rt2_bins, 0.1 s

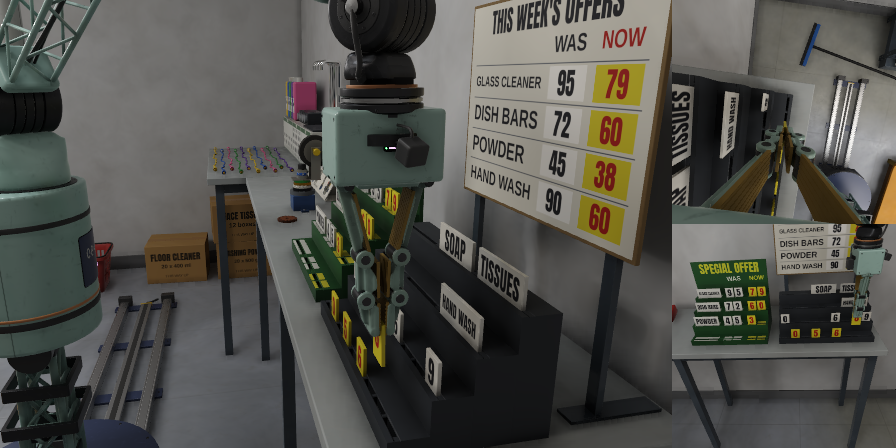R 611 -718 971, 1 -1 -100, -100 1 -1, 4. Camera 430 -1290 1245, 21 94 -26, 98 -22 0

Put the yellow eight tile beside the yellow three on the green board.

0 131 146 133 128 128 128 255
